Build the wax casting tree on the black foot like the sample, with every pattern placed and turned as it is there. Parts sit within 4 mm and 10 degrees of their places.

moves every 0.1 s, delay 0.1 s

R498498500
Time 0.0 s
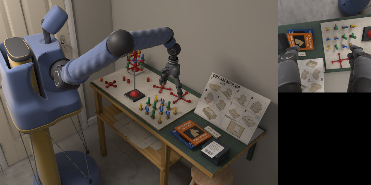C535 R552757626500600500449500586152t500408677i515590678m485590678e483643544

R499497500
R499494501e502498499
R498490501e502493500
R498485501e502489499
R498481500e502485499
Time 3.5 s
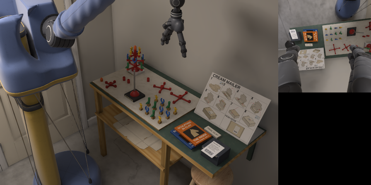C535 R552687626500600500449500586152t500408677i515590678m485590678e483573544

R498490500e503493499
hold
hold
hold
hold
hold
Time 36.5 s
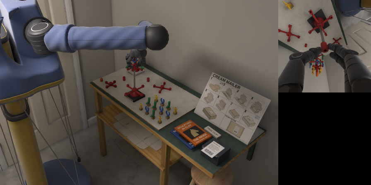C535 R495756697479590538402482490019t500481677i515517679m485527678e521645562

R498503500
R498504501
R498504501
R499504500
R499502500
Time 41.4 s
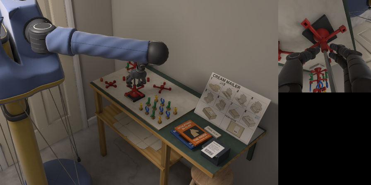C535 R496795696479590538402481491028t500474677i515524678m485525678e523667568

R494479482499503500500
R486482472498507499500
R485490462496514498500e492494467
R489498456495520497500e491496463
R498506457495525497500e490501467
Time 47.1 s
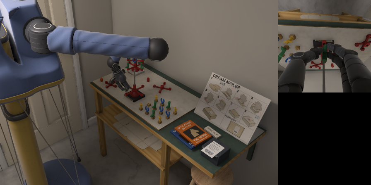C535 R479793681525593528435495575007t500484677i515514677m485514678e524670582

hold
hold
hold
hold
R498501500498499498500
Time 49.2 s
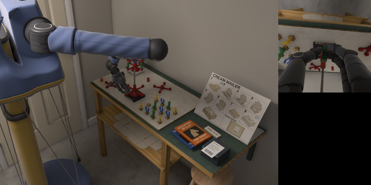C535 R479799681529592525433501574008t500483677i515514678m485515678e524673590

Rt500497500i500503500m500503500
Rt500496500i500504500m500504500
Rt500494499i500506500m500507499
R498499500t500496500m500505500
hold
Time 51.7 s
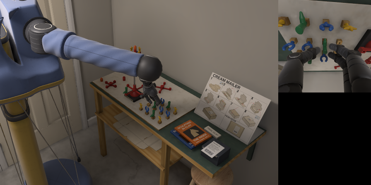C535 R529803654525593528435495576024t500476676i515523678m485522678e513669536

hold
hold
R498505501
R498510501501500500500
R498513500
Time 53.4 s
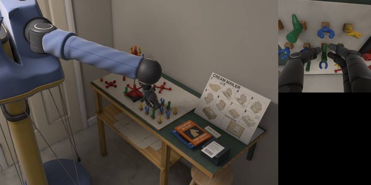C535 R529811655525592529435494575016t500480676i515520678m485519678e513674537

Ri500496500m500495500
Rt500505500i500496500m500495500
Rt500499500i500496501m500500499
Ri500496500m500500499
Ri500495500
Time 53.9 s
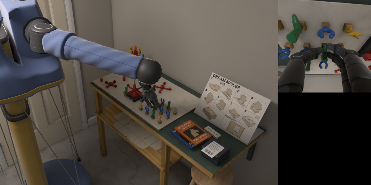C535 R529811655525592529435494575011t500482677i515514678m485516678e513674537

Ri500494500
Rt500504499i500499500m500499500
Rt500509497i500497498m500495499
Rt500513495i500494496m500492497
Rt500512495i500492496m500491497
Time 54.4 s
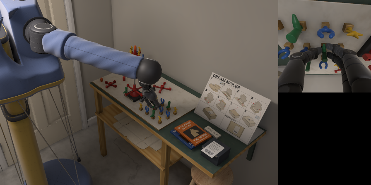C535 R529811655525592529435494575008t500483676i515512678m485515678e513674537

R499495501t500512495i500491496
R498489501m500491497e500494498
R497483502499498500500t500508497i500494498m500494498e501489499
R495480505498494500500
R493479510497486500500
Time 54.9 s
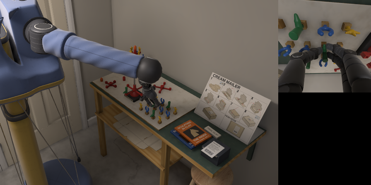C535 R528806655524593529433495574007t500483676i515512678m485515678e514670537

R489481515494476501500
R487482518494468502500m500493498e508482519
R486486518494464503500t500510496i500493497m500492497e509482521
R488488517495463503500t500511496i500492497m500491497
R488489517497463503500i500491497
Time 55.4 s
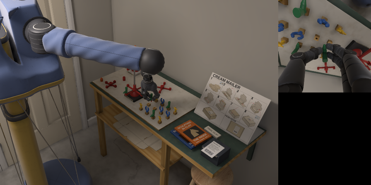C535 R522798663508596528406498533007t500483676i515512678m485515678e517662546

R488490516499463503500
R488490516501463503500e507490521
R487491517503463503500e507489523
R486491519504464503500
R484492521505467503500
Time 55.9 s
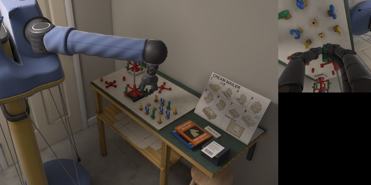C535 R516794671485595526406494468007t500483676i515511678m485515678e521656557

R481495523506471503500
R484499519505479502500
R490501511
R496502503t500510496i500493497m500492497
R498500500t500508497i500495498m500494498
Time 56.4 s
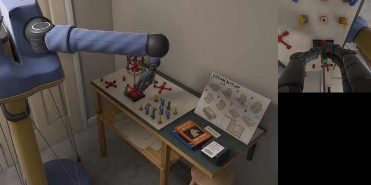C535 R509793680472593524424494435007t500483677i515511678m485514678e523657566

hold
R499498500500500500500
hold
hold
hold
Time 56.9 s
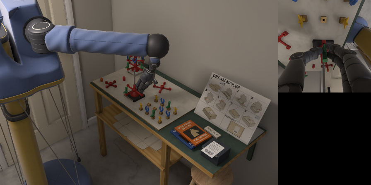C535 R509793679472593525424494435007t500483677i515512678m485515678e523657566

hold
R499499500
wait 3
R499500499500503500500
R500502499500506499500
R500502499500506499500
R499501500500504500500e500500499
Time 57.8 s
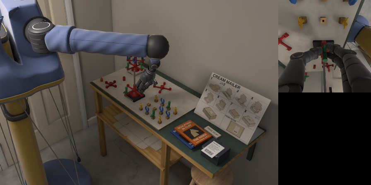C535 R510795679474593526420494440007t500483677i515512678m485515678e522658564

R499502500e501500501
R498503501e501502502
R498504501e501504502
R498507500e501507502
R499506500e501507501
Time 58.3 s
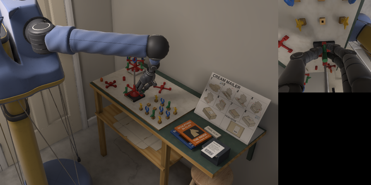C535 R510797679474593526419494441007t500483677i515512678m485515678e523659565

R499505500
hold
R499499501500500499500
Rm500493497
hold
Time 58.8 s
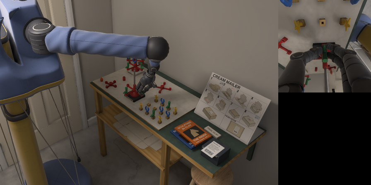C535 R510799679474593526419495441007t500483677i515512678m485515678e523660565

R499499500
hold
Rt500506498i500496498m500495498
Rt500502499i500499499m500498499
Rt500499500i500501500m500501500
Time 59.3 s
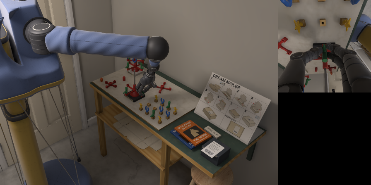C535 R510799679474593526419495441008t500483677i515512678m485515678e523660565

Rt500498500i500502500m500502500
Rt500497500i500503500m500503500
Rt500496500i500504500m500504500
Rt500495500i500509500m500506500
Rt500497500
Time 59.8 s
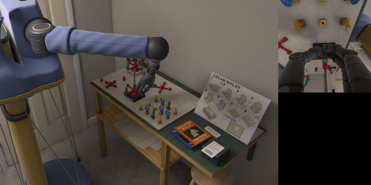C535 R510799679474593526419495441018t500478677i515517678m485520678e523660565

hold
hold
R498497500
R498489500
R499480500
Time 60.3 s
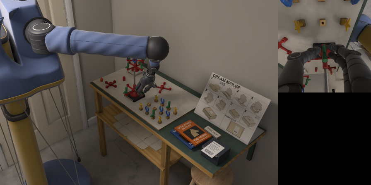C535 R510799679474593526419495441024t500476677i515523678m485523678e523659565

R502471494501495497500
R503468485502489493500
R506475474503482488500
R507486468503476484500e492490471
R509495466503471481500e491499467
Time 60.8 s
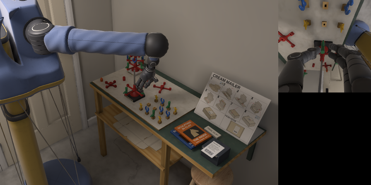C535 R513786669484595525436509424024t500476677i515523678m485523678e520650554

R508500468502469480500e491506467
R508502470501468479500e490510468
R507503472500468479500
R506507471497467479500
R506506472496468479500e490512474
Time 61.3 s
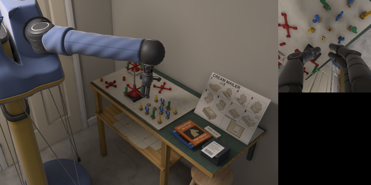C535 R518788653505597523494524403024t500476677i515523678m485523678e515652539

R506509472495468480500e490516473
R506511470494469481500e488514472
R507513470492469481500e487519471
R507517470491471482500e486522472
R507524472492477485500e488519477
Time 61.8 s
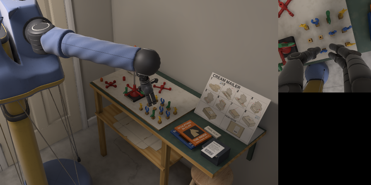C535 R523795638526594520552504415024t500476677i515523678m485523678e509661525

R505528476494483488500e490516481
R503520485497490493500
R500510494499496497500
hold
hold
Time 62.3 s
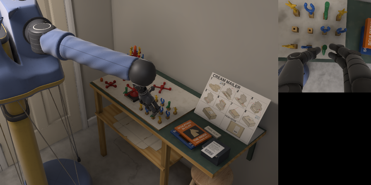C535 R525804631533592520566493425024t500476677i515523678m485523678e506666521

hold
hold
R499504501
R499510501501500501500
R498513501
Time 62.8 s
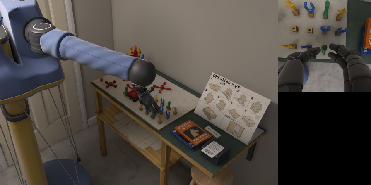C535 R525807631532592521565494425024t500476677i515523678m485523678e506667521

R498513500501500500500
R498509500
R498506500
R499502501
hold
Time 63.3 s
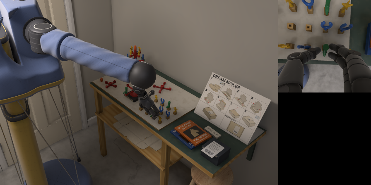C535 R525811631532592521565494425023t500476677i515522678m485523678e506669522

hold
hold
Rt500506500i500496500m500496500
hold
Rt500506500i500496500m500496500
Rt500506500i500496500m500495500
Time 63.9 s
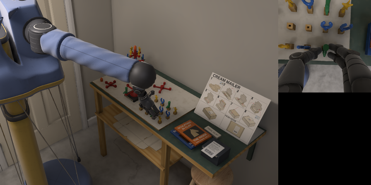C535 R525811631532592521565494425013t500482677i515518678m485519678e506669522

Rt500506500i500496500
Rt500501500i500495500m500495500
Ri500501500m500495500
Rt500505498i500498499m500498499
Rt500511496i500495498m500497498
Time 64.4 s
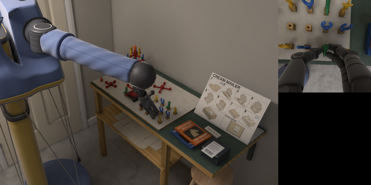C535 R525811631532592521565494425010t500483677i515517678m485514678e506669522

Rt500515494i500491497m500495497
R499495500i500490496m500493497
R499489500m500492497
R495481499
R488475497500502500500e495489492
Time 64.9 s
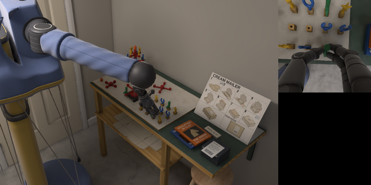C535 R524806631532592521565494424007t500486677i515516678m485515678e505668520

R477470500500505502500e499486496
R467464508500510503500
R462465518499515504500e516492529
R463469526498518505500
R466475531498520505500
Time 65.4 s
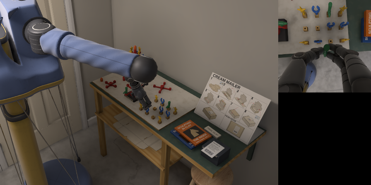C535 R509791636531594516550498413007t500486677i515516678m485515678e511662529

R469479533498521504500
R471482533498522504500
R472485534498522503500e523487581
R474487535498522503500e518487581
R475489537498523502500e512489582
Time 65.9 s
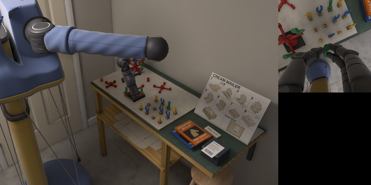C535 R496783652529596503514499401007t500486677i515516678m485515678e523655569

R475491539498524502500
R475491541497525501500
R476494543497526500500
R477495546497526499500e493500577
R478497548497526499500e489495574
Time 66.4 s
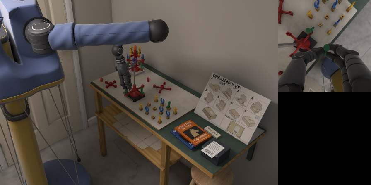C535 R484780673525596487469495405007t500486677i515516678m485515678e523653611

R480500549498525498500e484495572
R482504550498524497500e481496569
R486508551498522497500e476493569
R491513551498519497500e471483569
R499520548498516497500e466479568
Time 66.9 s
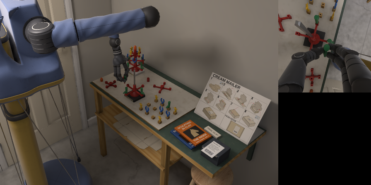C535 R477783698521594473433494426007t500486677i515516678m485515678e512648649

R508526542499511497500e466481560
R514526533500507498500e477494539
R511517517e490505517
R505507504e500506501
hold
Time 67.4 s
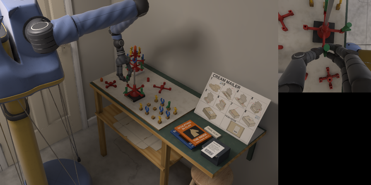C535 R482793712521593469425495434007t500486677i515516678m485515678e502644667

R499499499
hold
hold
hold
R499500501500500499500
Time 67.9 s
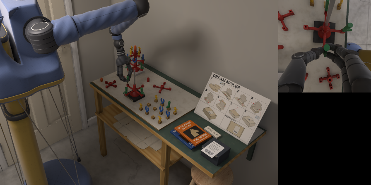C535 R482794712521593470425495434007t500486677i515516678m485515678e502644667

R500501501
R499502501499500499500
R499502501
R499502501500500499500
R499503500
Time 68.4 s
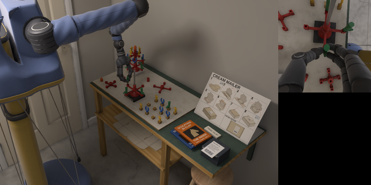C535 R482795713522593469425496434007t500486677i515516678m485515678e501646668

R498505500
R498506500
R499506500
R499505500
R498503501
